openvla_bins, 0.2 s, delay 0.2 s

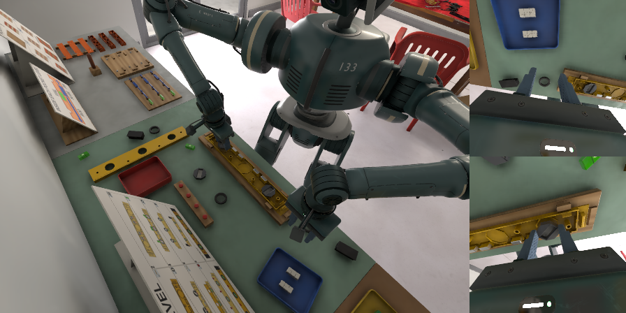R -42 -50 886, 14 50 85, -63 -62 47, 41. L 166 183 627, -5 63 78, -62 -63 47, 45. Base. Camera 707, 5 -63 -77

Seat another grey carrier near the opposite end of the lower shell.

128 130 131 128 128 128 72 128 128 128 128 128 128 104 128 128 128
